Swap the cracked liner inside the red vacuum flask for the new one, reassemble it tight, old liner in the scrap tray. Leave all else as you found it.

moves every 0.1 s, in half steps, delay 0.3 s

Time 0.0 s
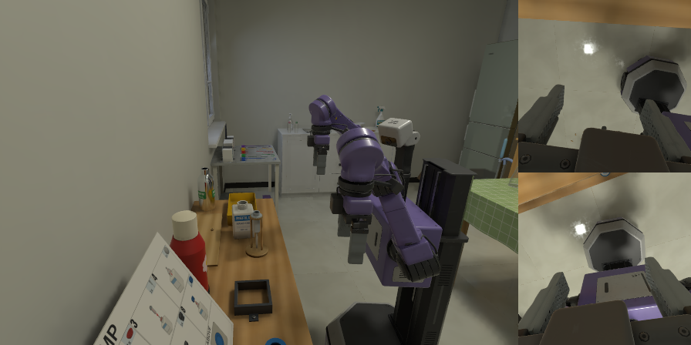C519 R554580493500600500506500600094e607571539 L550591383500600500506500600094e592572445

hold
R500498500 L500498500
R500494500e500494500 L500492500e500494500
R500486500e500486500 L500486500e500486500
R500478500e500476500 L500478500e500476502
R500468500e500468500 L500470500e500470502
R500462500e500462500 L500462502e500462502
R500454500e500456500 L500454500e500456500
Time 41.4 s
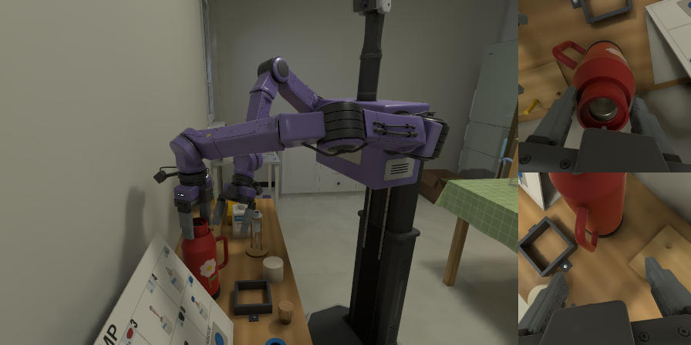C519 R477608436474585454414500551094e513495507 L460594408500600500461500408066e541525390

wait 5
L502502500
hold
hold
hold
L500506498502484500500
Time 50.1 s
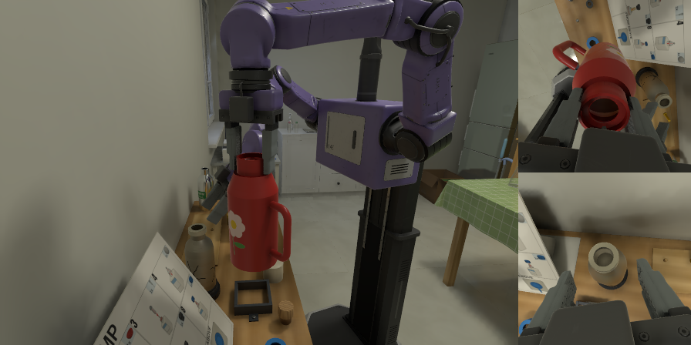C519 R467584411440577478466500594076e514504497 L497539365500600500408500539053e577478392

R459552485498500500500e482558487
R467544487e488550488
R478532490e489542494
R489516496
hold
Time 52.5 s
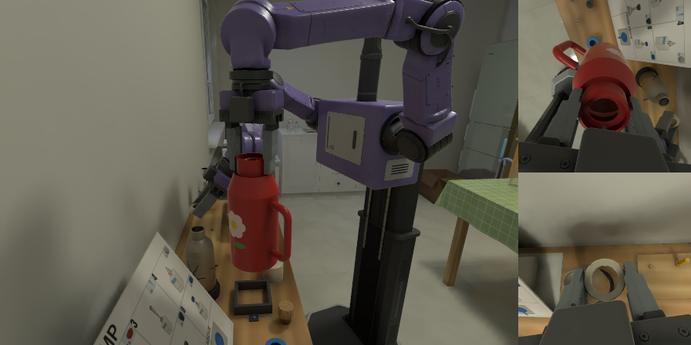C519 R457585423437576487480501598045e509506502 L498539365500600500408500539053e577478392

R488492644502538498500e507454564
R486492644502538498500e507460564
R486494644502538500500e509464563
R486496644502538500500e508470561
R486498644500540500500e508472561
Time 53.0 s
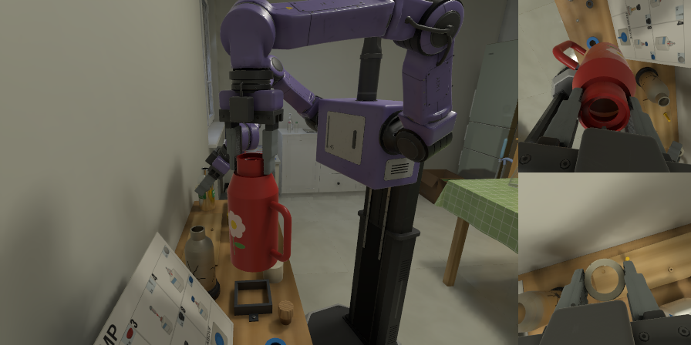C519 R454582451435576503505501600045e509494516 L498539365500600500408500539053e577478392

R486500644500540500500e508476561
R484500645500538500500e508480561
R484502645502534500500e509486565
R483502643502528500500e508490574
R481506639e510494583
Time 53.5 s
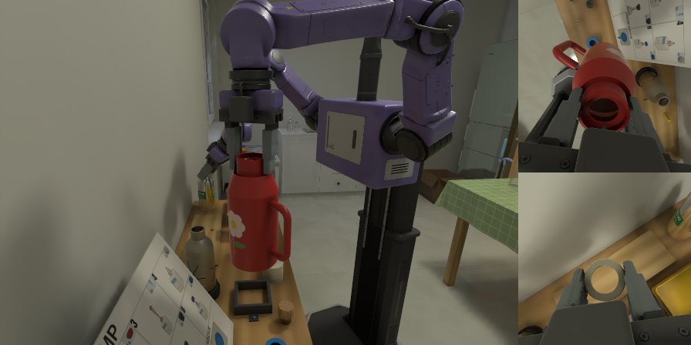C519 R451581486440577523536501593045e511486531 L497539365500600500408500539053e577478392

R479508637e512500593
R476512636e512506597
R476514636500502500500e515514599
R472520633e514522593
R468528625e510530585
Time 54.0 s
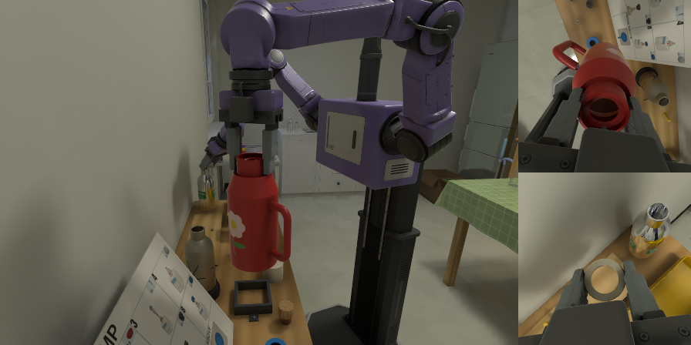C519 R446582516444577531549501587045e513484548 L497539365500600500408500539053e577478392

R463538606e499536565
R461542584e489536542
R472532549502500500500e487526520
hold
hold
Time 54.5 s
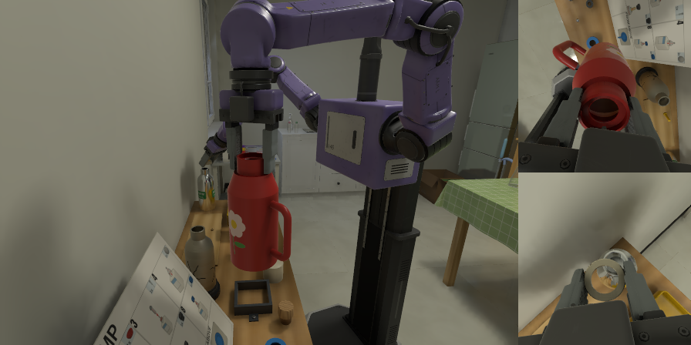C519 R440587542444577531550501587045e516489569 L498539365500600500408500539053e577478392

R502498500
hold
R500502502
R500514500
R500526498
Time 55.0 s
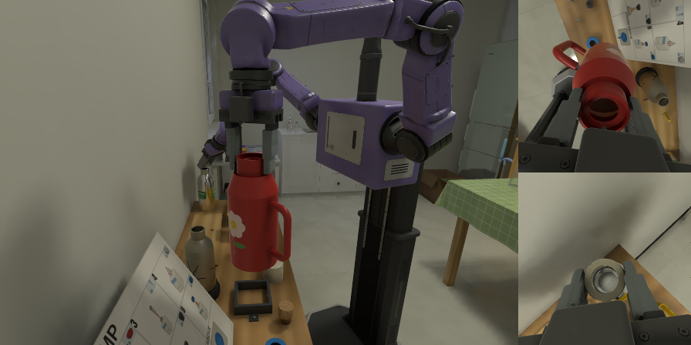C519 R437591548444577532550500587045e514493571 L498539365500600500408500539053e577478392

R502532498
R502528498
R502518500
hold
hold
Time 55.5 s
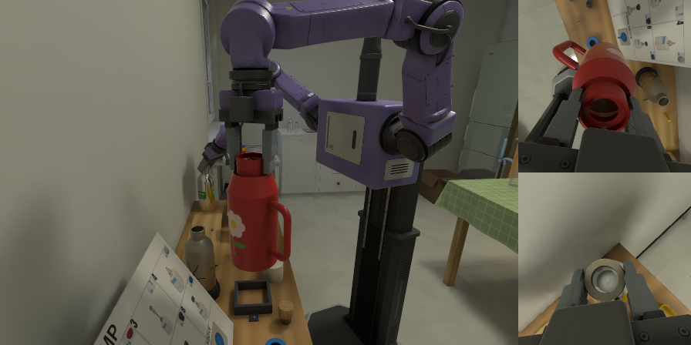C519 R437596548444577532550500587045e512494570 L497539365500600500408500539053e577478392

hold
hold
R500502500500500500523
hold
hold
hold
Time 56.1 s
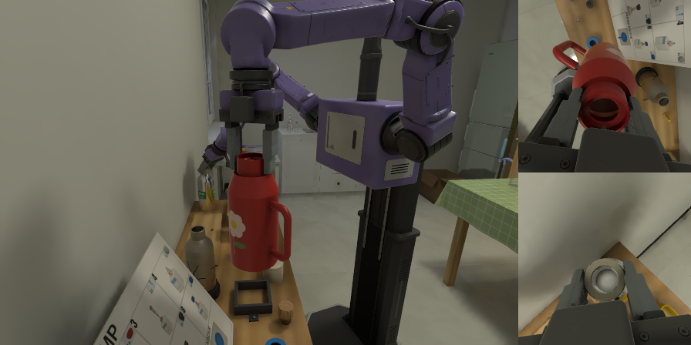C519 R437597548444576532550500587045e511495570 L498539365500600500408500539053e577478392

R510484496
R526462485
R539446469500498500500e535464502
R545442452500494502500e534462494
R539454429503486504506e519468479
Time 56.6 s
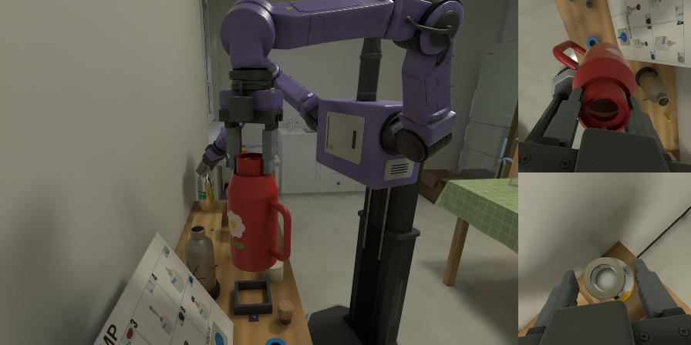C519 R437597547444576532550500587068e511495570 L497539365500600500408500539053e577478392

R530474400503480506500e498476454
R522492379503474506506e479488437
R518504367503470508500e471494426
R520508365503468508504e471500422
R526512366503468508500e472504418
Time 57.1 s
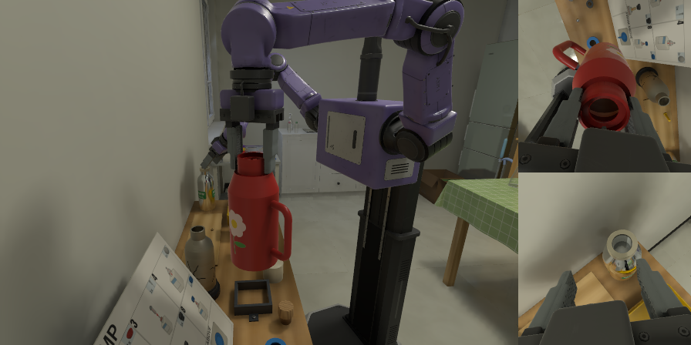C519 R446586532439574528542500591079e516487566 L498539365500600500408500539053e577478392

R528512367501470508503e476508417
R530514367500468510500e480510416
R532516367500468510503e482514416
R536518366499468508500e486518415
R539518368499470508504e488520415
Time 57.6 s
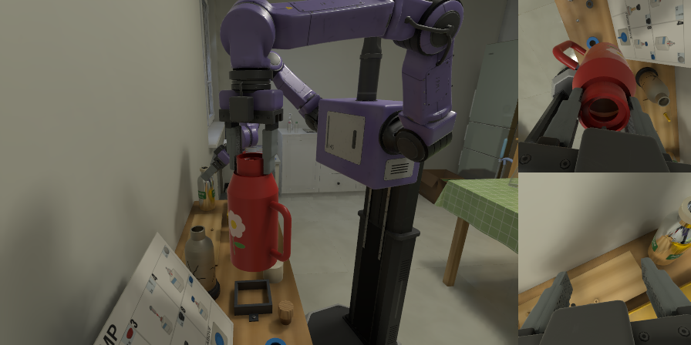C519 R451588503430570515520499598086e510487549 L498539365500600500408500539053e577478392

R541518369499468508500e492524416
R541518371500468510500e496528417
R545520371497468509500e501530419
R546520373497468509500e503534420
R547520372497468509500e503538422
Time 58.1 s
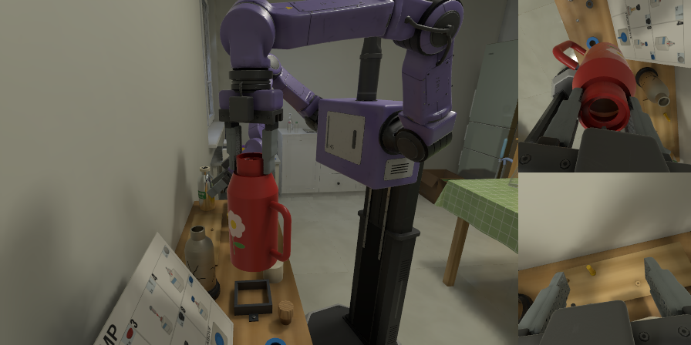C519 R459592473424565498496500600093e507491529 L497539365500600500408500539053e577478392

R547524372497468509500e505542424
R547526372495468509500e508548426
R546530373495468509500e498562438
R542534373495468509500e479588457
R527538384495472509500e471598470
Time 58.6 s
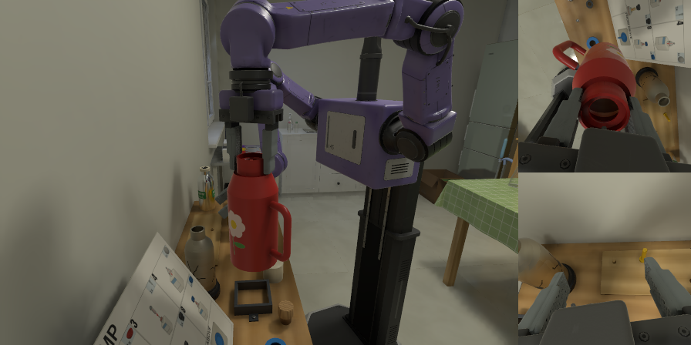C519 R469597445423559479473500596093e508498511 L497539365500600500408500539053e577478392

R504540404495474507500e474592480
R489534435497480507500e482568489
R488520465e488542498
Re494516501
hold
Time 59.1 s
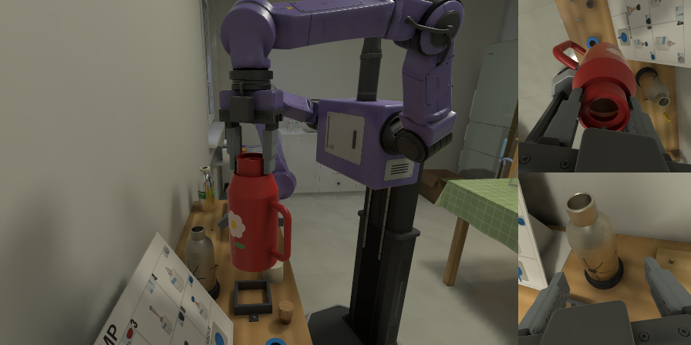C519 R475605419426554461453500588093e505516501 L497539365500600500408500539053e577478392

hold
hold
hold
hold
R498500500
hold
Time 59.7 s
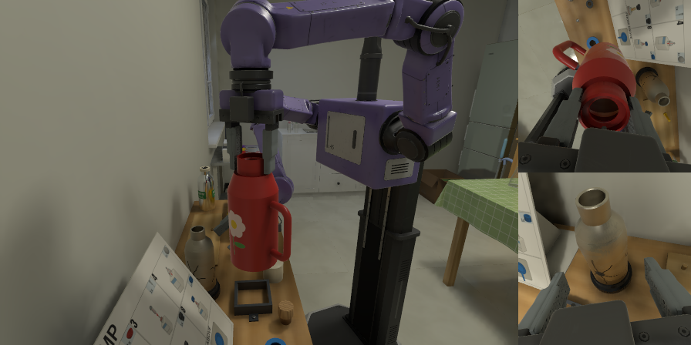C519 R475607416426553458450500587093e504521500 L498539365500600500408500539053e577478392

R498500500
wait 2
R485510492
R467524483
R448538470e498550488
R439546464e493570495
R441544465e493574497
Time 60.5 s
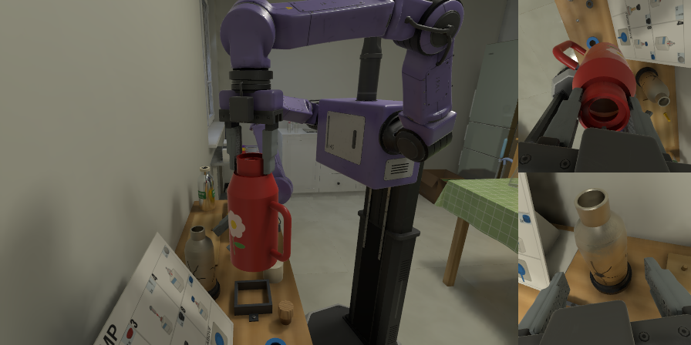C519 R473607416426553458450500587093e504521500 L497539365500600500408500539053e577478392

R449540472e501562492
R462528480
R475520486
R487510492
hold
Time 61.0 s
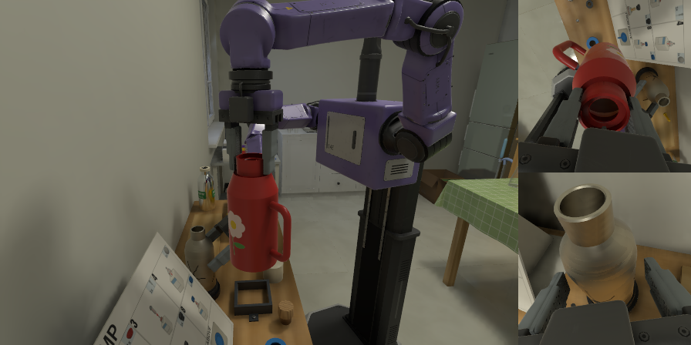C519 R462616410426553458450500587093e503535498 L497539365500600500408500539053e577478392

hold
hold
R502498500500500500478
hold
hold
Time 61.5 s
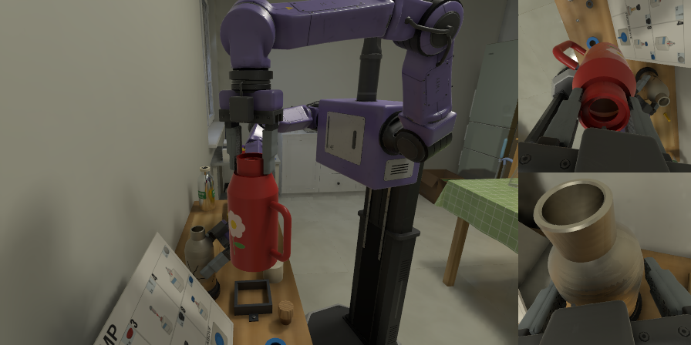C519 R458619407426553458450500587093e504538496 L497539365500600500408500539053e577478392

R500500500
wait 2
R500500500498500500490
R500494500
R500468500
R500434502500502498500
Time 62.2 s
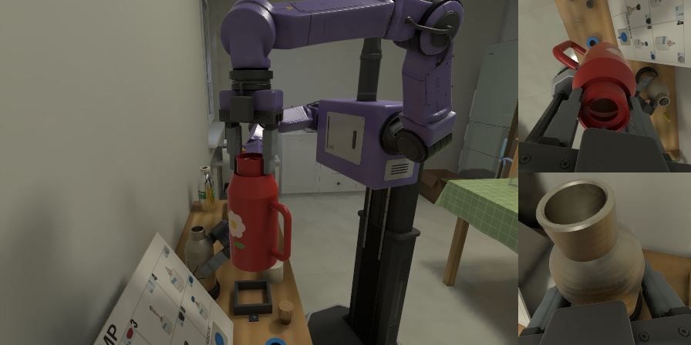C519 R458619407426553458450500587077e504538496 L498539365500600500408500539053e577478392

R500408514505510491500
R503396530508522485500
R506398546510530478500
R508404560510536476500e495428533
R510414569510538474500e492438540
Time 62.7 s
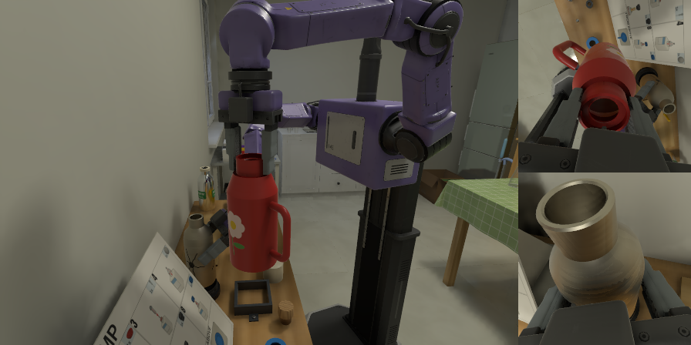C519 R458609408427556461453500588077e503531498 L497539365500600500408500539053e577478392

R511420577509538472500
R512424583507538470500
R513428589505538471500
R516432595503538471500
R516436597503538471500e498452563
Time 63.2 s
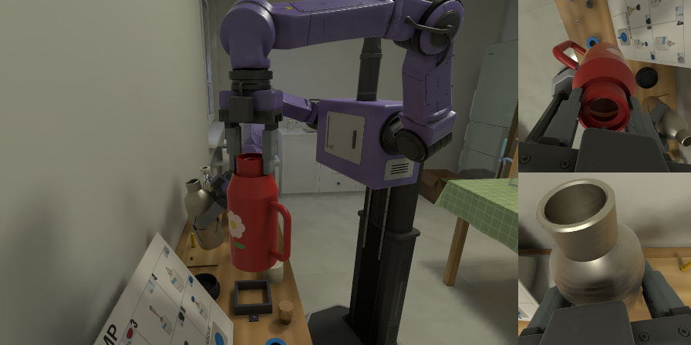C519 R460589422432571484478500598077e502515506 L497539365500600500408500539053e577478392

R517444601501538471500e497458569
R517450603499538470500e498464573
R520458604497538470500e499464579
R520464606495538470500e502470583
R521472610495538470500e502476587
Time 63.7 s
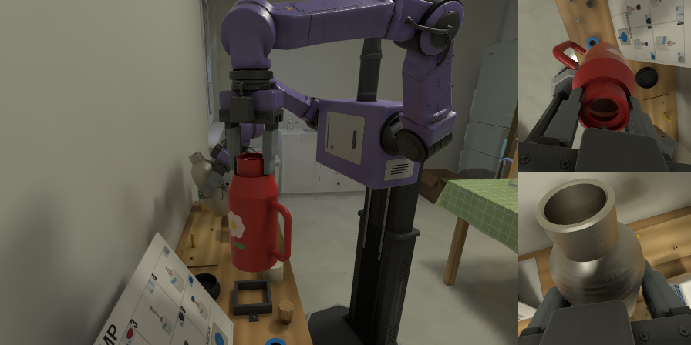C519 R463575443447585503506501600077e501503519 L497539365500600500408500539053e577478392

R521478610493540471500e505482592
R521486610491540471500e506490598
R523494610489538473500e509498602
R521504610487538474500e512506606
R522512608487538474500e514516607
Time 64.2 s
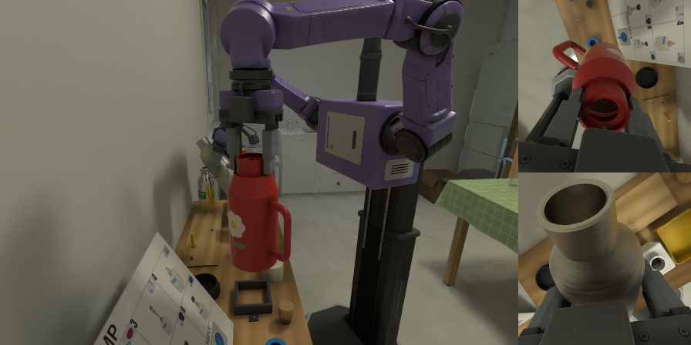C519 R467569466470595510535501594077e502497538 L497539365500600500408500539053e577478392

R522522606485538474500
R522528604484538474500
R519536600482538477500
R518542596480538477500e531558610
R520550592480538479500e536570607
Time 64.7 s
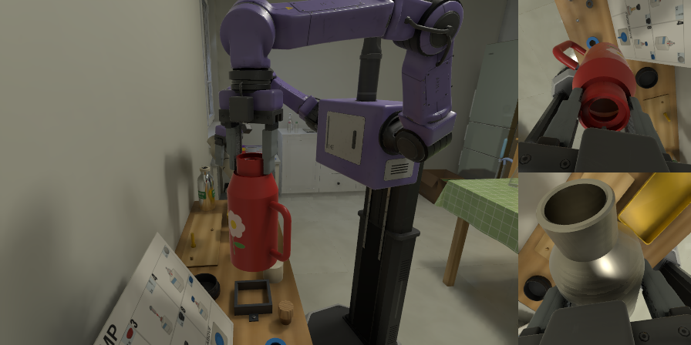C519 R472571490491599506560501580077e504499562 L497539365500600500408500539053e577478392

R517554588478538479500
R516560584479536481500
R515564579477536484500
R514572573477536486500
R513576567475538486500
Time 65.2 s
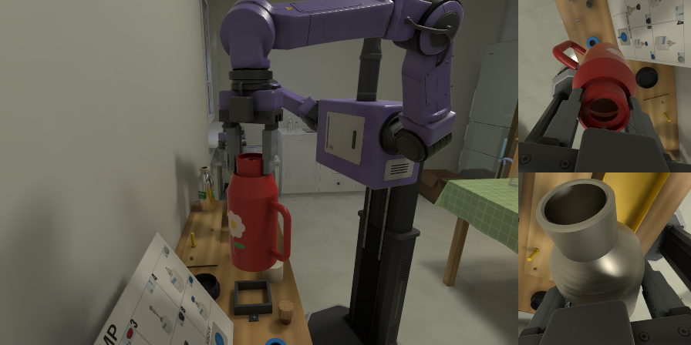C519 R476582511507599490581501559077e512512586 L497539365500600500408500539053e577478392

R512580561474538488500
R511584555474536490500
R510588547474536492500
R508590537474536492500e577578524
R506588521475534494500e561556514
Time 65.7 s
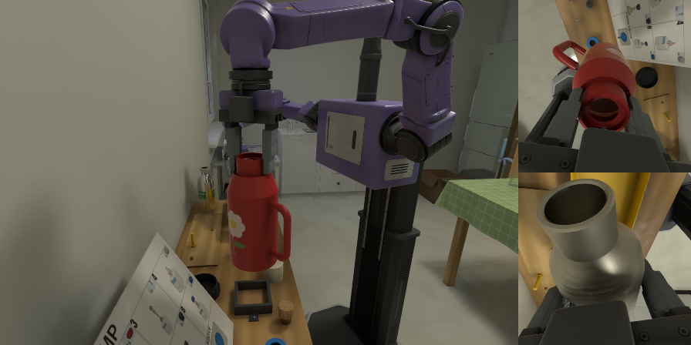C519 R479598526511594468594500534077e527534604 L497539365500600500408500539053e577478392

R503576508477530498500
R502550500
R502522498494508499500
R500502498498502500500
hold
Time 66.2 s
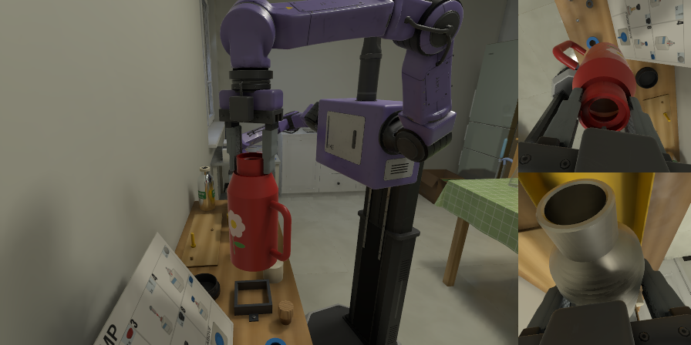C519 R480618532505585448600500509077e542550609 L497539365500600500408500539053e577478392

R500498500
R502504502
R502528502500502500500
R504554501
R502570500500502500500
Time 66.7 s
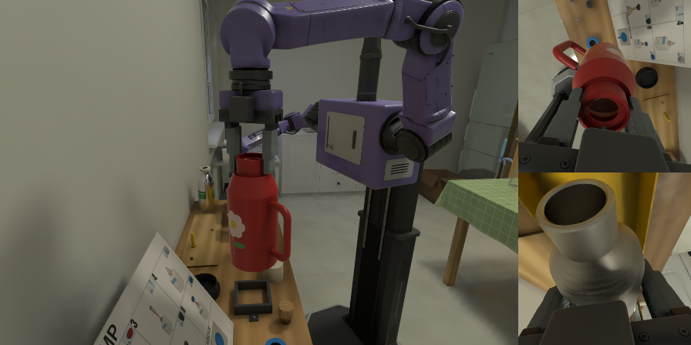C519 R480619531504585447600500507077e544552609 L497539365500600500408500539053e577478392

R502570500
R500556500
R500540502
R498520502
hold
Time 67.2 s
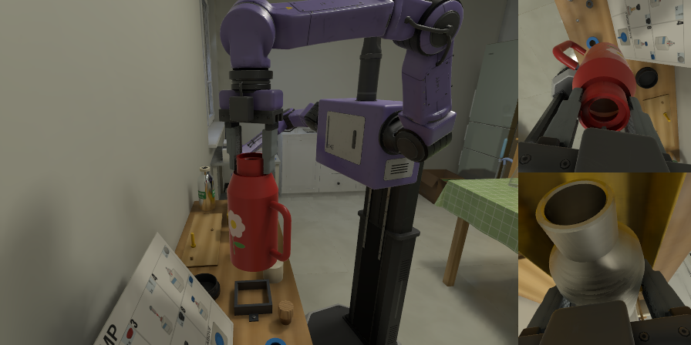C519 R481632531503585447600500506077e538548608 L497539365500600500408500539053e577478392

hold
hold
hold
hold
R502498498
R504498497
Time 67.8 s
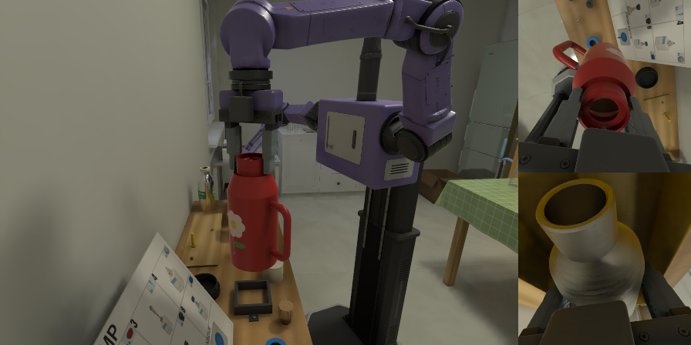C519 R480636532503585447600500506077e531540605 L497539365500600500408500539053e577478392

hold
hold
hold
R500500500500500500510
hold
R502496500
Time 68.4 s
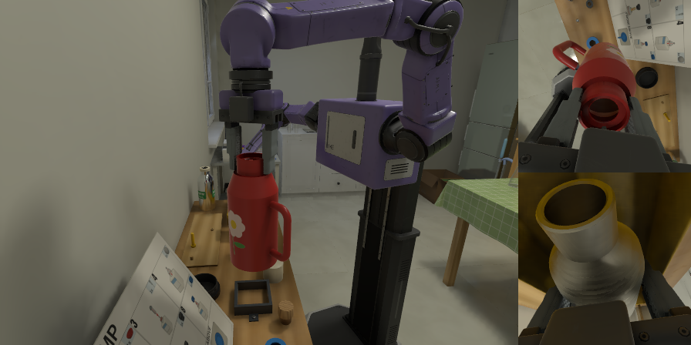C519 R481636531503585447600500506077e531541606 L497539365500600500408500539053e577478392

R502470498e550548518
R502440498
R501418504504498501500
R501414508512492502500
R497430507521484503500
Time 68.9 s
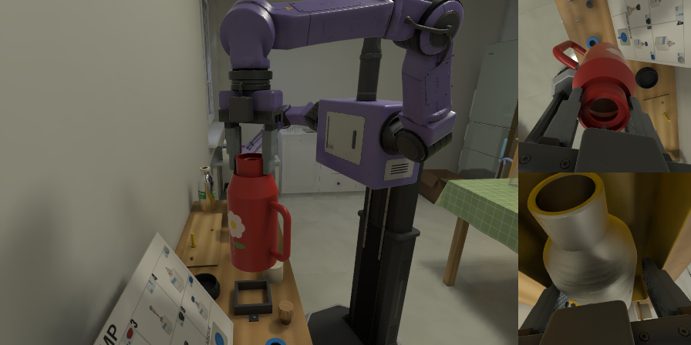C519 R481634531503585447600500506087e533543606 L497539365500600500408500539053e577478392

R493452507529478503500
R489470506535476504500
R485476509536474506503
R481478509536474508500
R480478512534474508503
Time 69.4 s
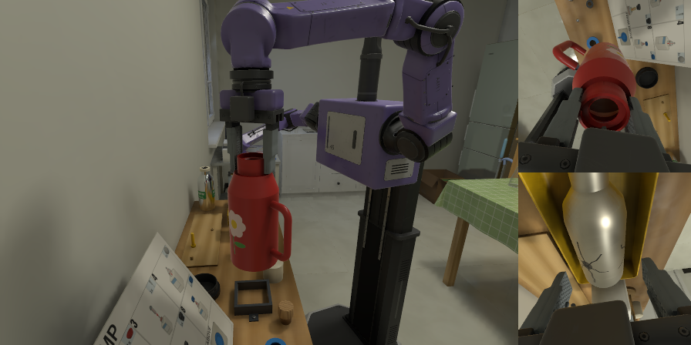C519 R480618532506591459599501515087e540548608 L498539365500600500408500539053e577478392

R475478510534474510500
R473478511535474512500
R471480509535474514500
R471480511533474517500
R471482509531474517500
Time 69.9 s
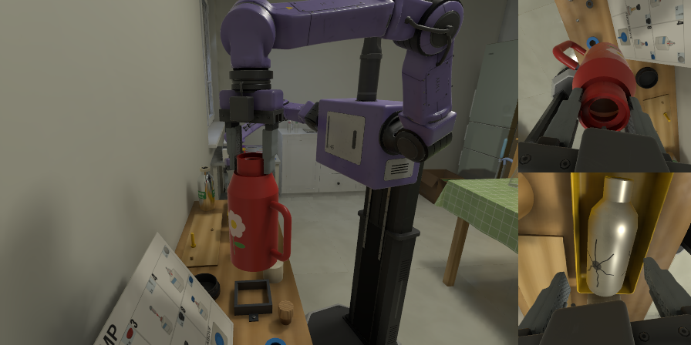C519 R476613534506598483594500533091e527536604 L498539365500600500408500539053e577478392

R469480509531474517503
R467480510532474519500
R467480510530474521500
R467480508528474522500
R467480508528474524500
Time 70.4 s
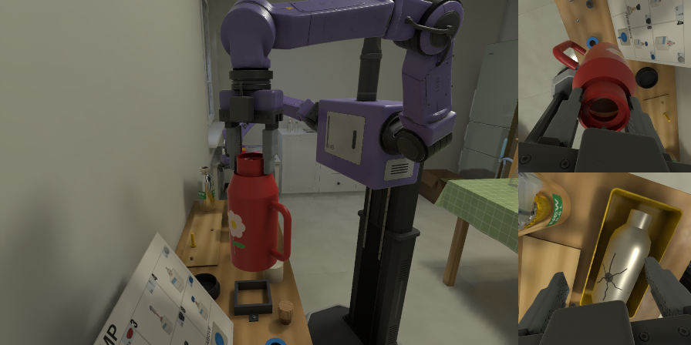C519 R469609537493599511585500553094e518526596 L498539365500600500408500539053e577478392

R467480508528474524500
R466478506527474526500
R466476504525474526500
R466476504523474527500
R466476506523474529500
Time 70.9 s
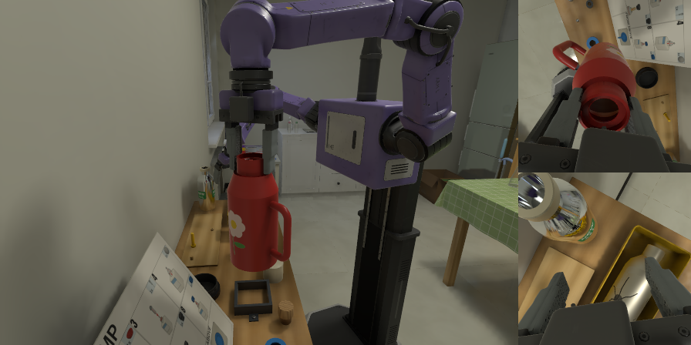C519 R462605538474592528574500568094e513519590 L497539365500600500408500539053e577478392

R466476504521474529500
R470476503519476527500
R474478500516478524500e501508504
R484486501511486516500
hold
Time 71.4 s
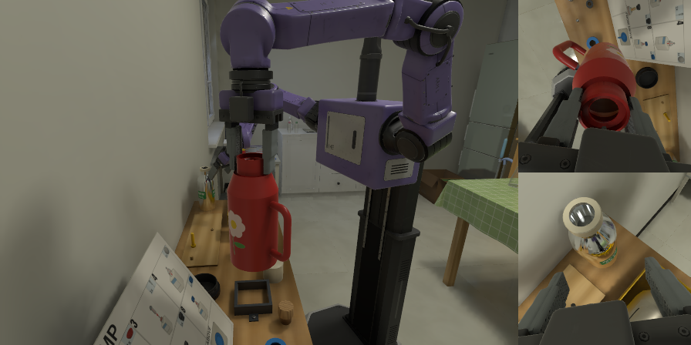C519 R454599539447577536557500582094e511517588 L497539365500600500408500539053e577478392

hold
hold
hold
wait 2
R500500502
hold
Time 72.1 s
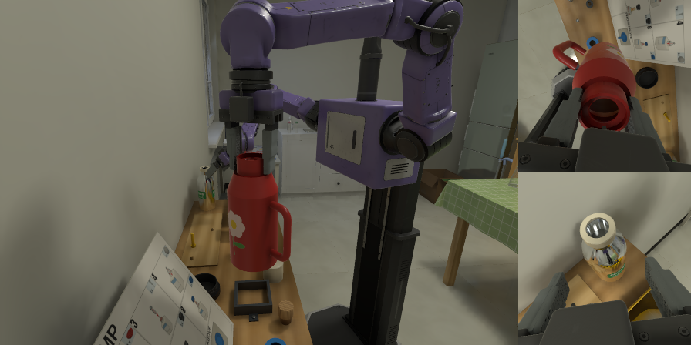C519 R451597540438569536550500586094e511518588 L497539365500600500408500539053e577478392

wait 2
R487514508
R472530517
R454550526
R444560532
R446558529
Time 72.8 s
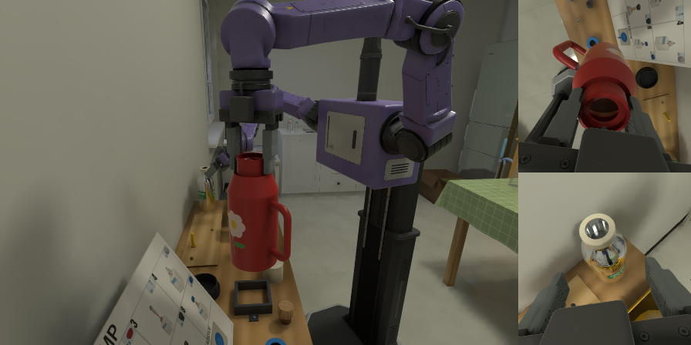C519 R450598540438569536550500586094e511518588 L498539365500600500408500539053e577478392

R456550526
R466536518
R478524514
R487512508
hold
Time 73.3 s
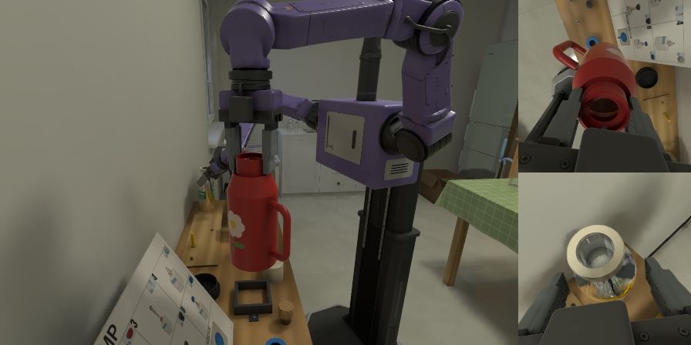C519 R439610546438569537550500586094e507521585 L497539365500600500408500539053e577478392

hold
R502500500
R502500500500498500476
hold
hold
hold
